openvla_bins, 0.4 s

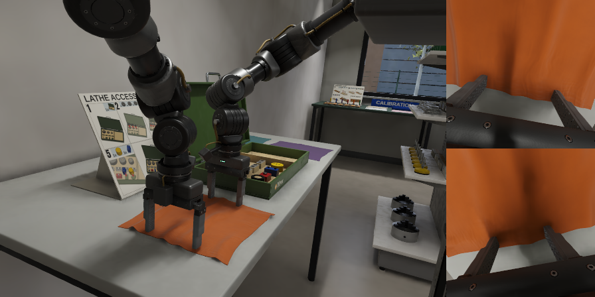R 5 133 897, -7 97 23, -86 -17 48, 77. L -104 175 682, -6 97 23, 88 17 -45, 109. Base. Camera 348, 7 -97 -23

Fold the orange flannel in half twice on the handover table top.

129 120 126 128 128 128 137 128 120 126 128 128 128 161 128 128 128
